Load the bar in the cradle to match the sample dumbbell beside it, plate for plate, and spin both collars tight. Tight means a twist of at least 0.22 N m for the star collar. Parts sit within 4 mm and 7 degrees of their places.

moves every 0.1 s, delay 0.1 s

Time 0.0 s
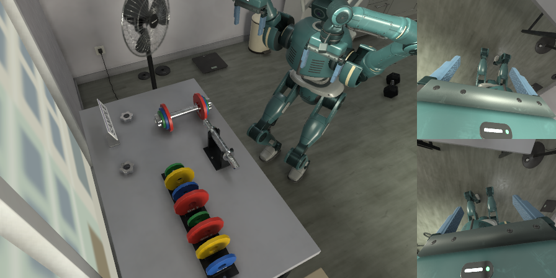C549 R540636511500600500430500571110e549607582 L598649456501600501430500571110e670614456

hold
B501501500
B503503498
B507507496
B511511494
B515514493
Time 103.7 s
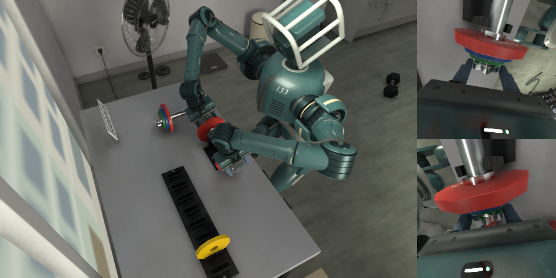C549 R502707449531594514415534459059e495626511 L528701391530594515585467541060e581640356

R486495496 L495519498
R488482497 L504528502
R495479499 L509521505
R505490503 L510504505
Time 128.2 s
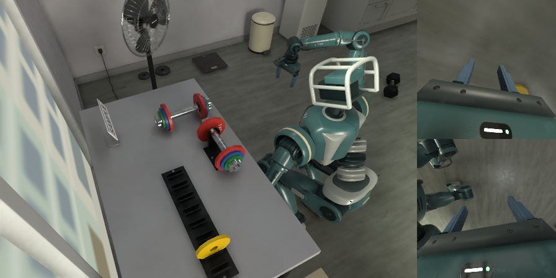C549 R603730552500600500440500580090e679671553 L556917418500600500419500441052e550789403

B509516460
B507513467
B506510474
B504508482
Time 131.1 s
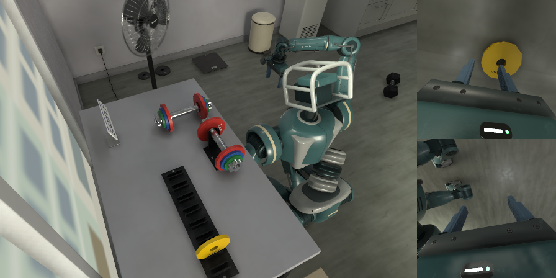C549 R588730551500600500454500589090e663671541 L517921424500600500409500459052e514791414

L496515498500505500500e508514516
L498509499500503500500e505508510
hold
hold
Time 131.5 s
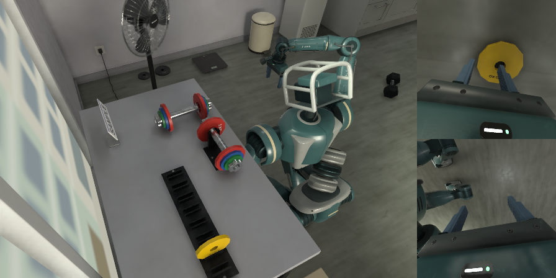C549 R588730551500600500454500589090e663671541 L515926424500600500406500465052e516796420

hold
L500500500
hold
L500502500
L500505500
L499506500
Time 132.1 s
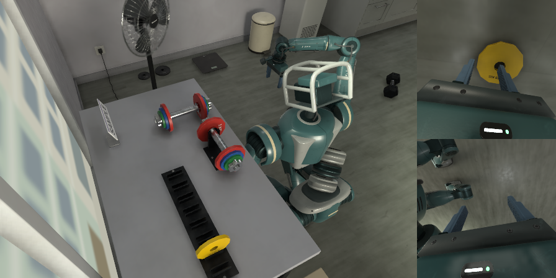C549 R588730551500600500454500589090e663671541 L515927423500600500406500465052e517797420

L500506501
L500506500
L500506501
L500505501
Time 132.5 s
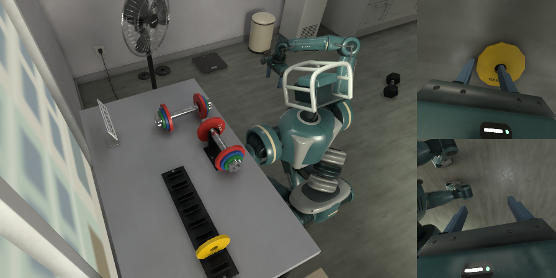C549 R588730551500600500454500589090e663671541 L515930424500600500406500465052e518799424

L500505500
L500505500
L499504500
L500502501
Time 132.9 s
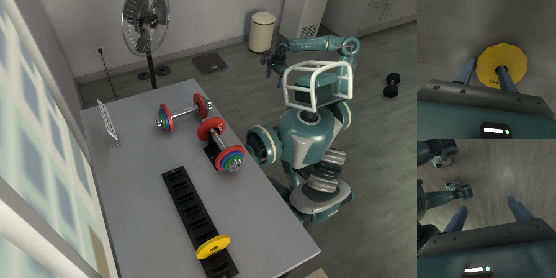C549 R588730551500600500454500589090e663671541 L515932423500600500406500465052e520802428

hold
L500500500
hold
hold
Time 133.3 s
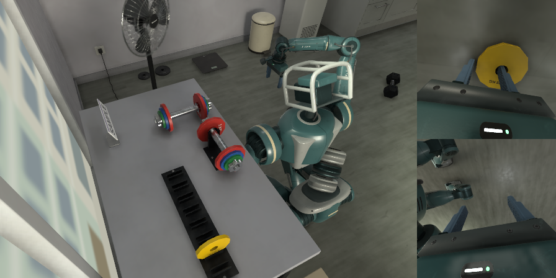C549 R588730551500600500454500589090e663671541 L515932424500600500406500465052e521802429

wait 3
L501500500500501500476
hold
L500499500
hold
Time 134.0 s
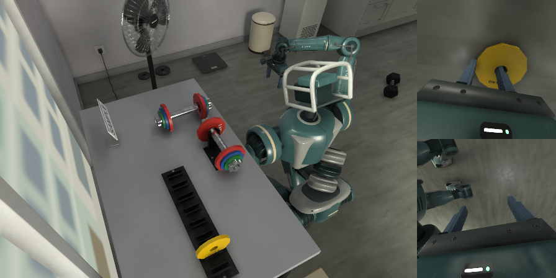C549 R588730551500600500454500589090e663671541 L515932423500600500406500465044e520802429

hold
hold
L500496499
L500492499
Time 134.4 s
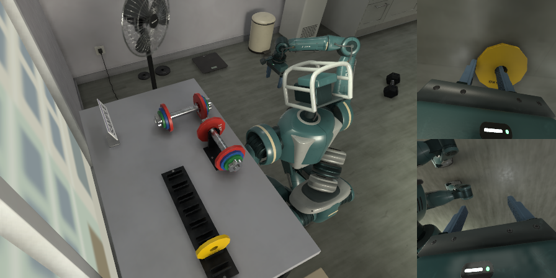C549 R588730551500600500454500589090e663671541 L516931424501600500406501465043e520801428

L500487499
L501482501
L504476503
L505474504
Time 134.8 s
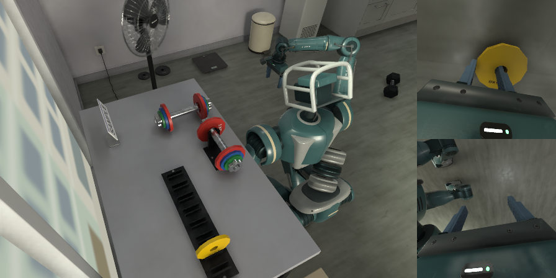C549 R588730551500600500454500589090e663671541 L517924424501600500406501466043e517795416

L507478506
L508484505e503491481
L505490503e505496487
Le504500495
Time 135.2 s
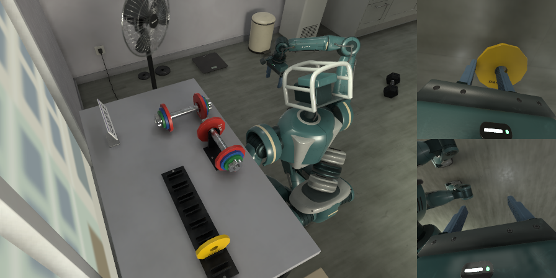C549 R588730551500600500454500589090e663671541 L520918426501600500406501466043e516790409

hold
L500499501499500501500
hold
hold
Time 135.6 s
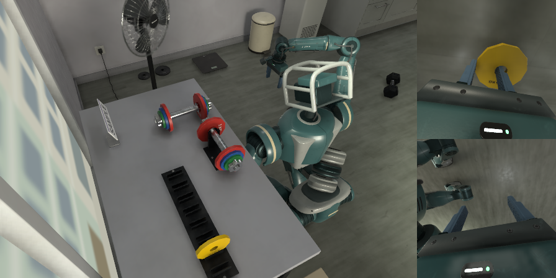C549 R588730551500600500454500589090e663671541 L520918426501600500406500466043e517790408

hold
B500497500
B500491500
B500483500
L499498500500500502500 B500477500
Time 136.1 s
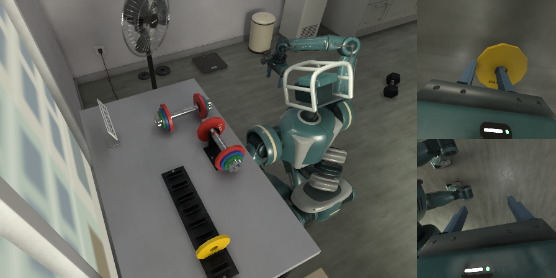C549 R589730552500600500454500589090e664671541 L521918427501600500406501466043e518790409

B500472500
B500468500
B500466500
L499498499 B500464500
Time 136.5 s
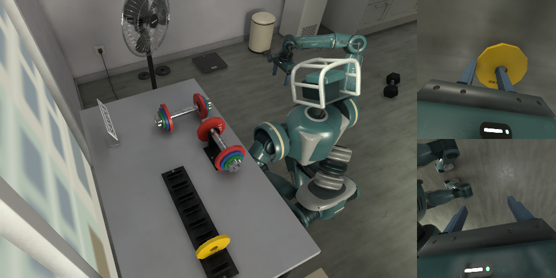C549 R599730557500600500454500589090e674671546 L531918432500600500406500466043e529790413

B500464499
B500466499
B500469500
B500473500
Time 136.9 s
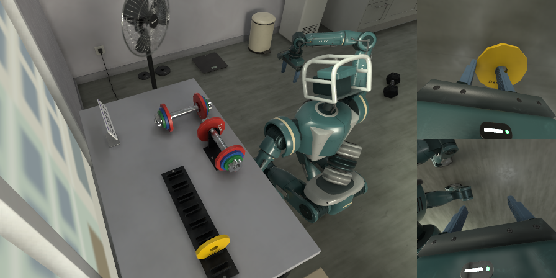C549 R612730564500600500454500589090e687671553 L544918439499600500406500466043e542790420

B500478500
B500484500
B500491500
B500497501
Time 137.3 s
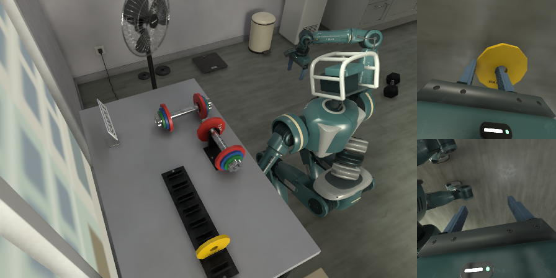C549 R621730568500600500454500589090e696671557 L553918443499600500406500466043e550790425

B499500505
B497500512
B494499519
B492498526
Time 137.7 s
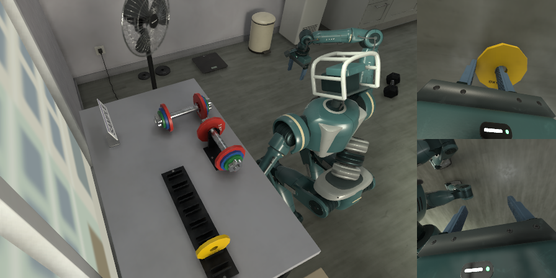C549 R620730568500600500452500588090e696671558 L554918442500600500407500464043e552790423

B491498533
B489498540
B487498546
B486497552
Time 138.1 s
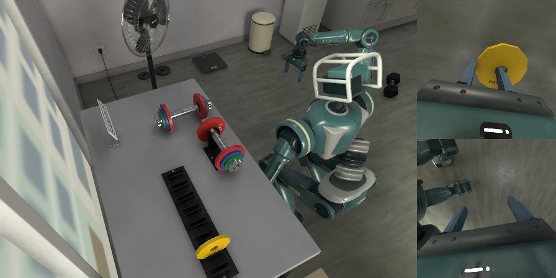C549 R615730562500600500445500583090e691671559 L560918430500600500410500456043e560790412

B484496558
B483496563
B481496568
B480496573
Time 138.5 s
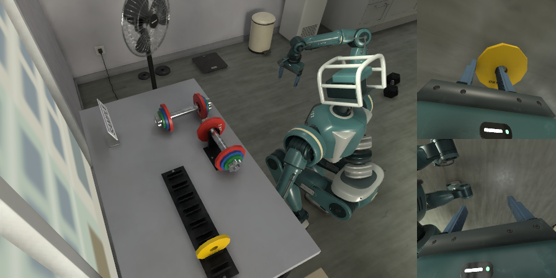C549 R606730550500600500432500573090e681671560 L574918412500600500419500442043e576790393

B479496577
B479496580
B478495582
B477495584
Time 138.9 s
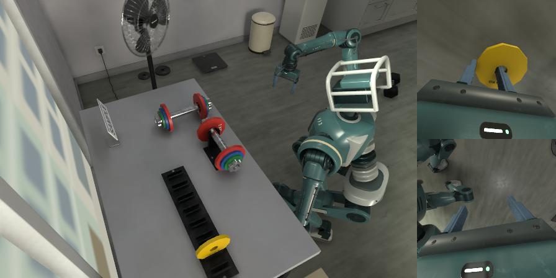C549 R597730533500600500417500556090e668671559 L596918390500600500433500425043e602790373

B476494586
B476495588
B476494589
B476495588
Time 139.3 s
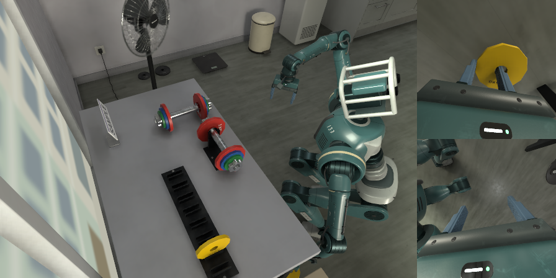C549 R592730511500600500406500534090e654671554 L626918373500600500454500411043e637790358

B476495587
B477495586
B477495585
B478495582
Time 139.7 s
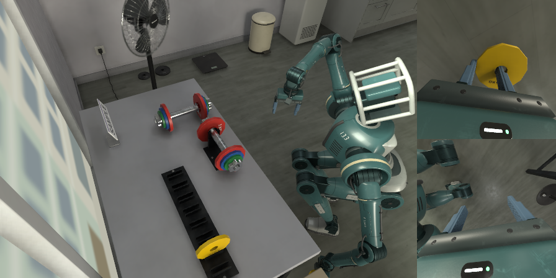C549 R592730488500600500400500509090e642671545 L660918363500600500478500402043e674790351

B479495579
B480495575
B480496571
B481497566
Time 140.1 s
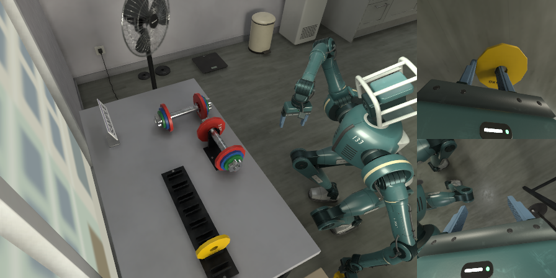C549 R597730468500600500401500486090e633671535 L692918362500600500501500400043e709790354

B483497562
B485497556
B487497550
B488498544
